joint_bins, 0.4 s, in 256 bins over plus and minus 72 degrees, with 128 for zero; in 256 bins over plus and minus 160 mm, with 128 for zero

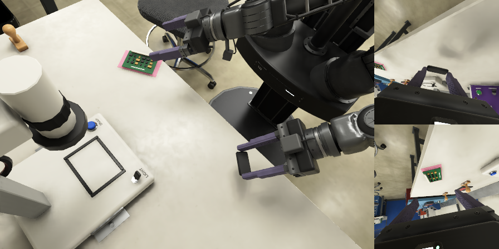R joints 83 -73 87 133 2 27 68, 473 -268 121, 46 -70 -54, 84 55 0, 110. L joints -11 5 -12 129 45 16 -86, 536 120 78, 55 -44 -70, 62 78 0, 59. Torso joints 497. Camera 792 118 602, -36 -27 -89, -73 67 9

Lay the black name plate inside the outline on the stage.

128 128 128 128 128 128 128 255 90 143 110 110 83 120 200 121 128
